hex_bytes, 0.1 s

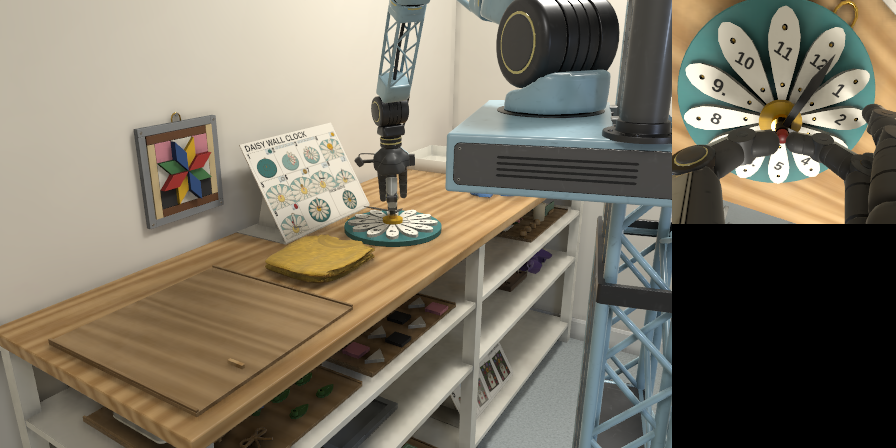R 147 510 1666, 3 100 6, 11 -6 99, 6, tips 0 -17 157, 30 95 176, 0 12 160, -30 106 171. Base. Camera 583, -1 32 95, 100 3 0

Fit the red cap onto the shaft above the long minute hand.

8008008008087AB7FBFFF800800800800800800800800800800800800800800800
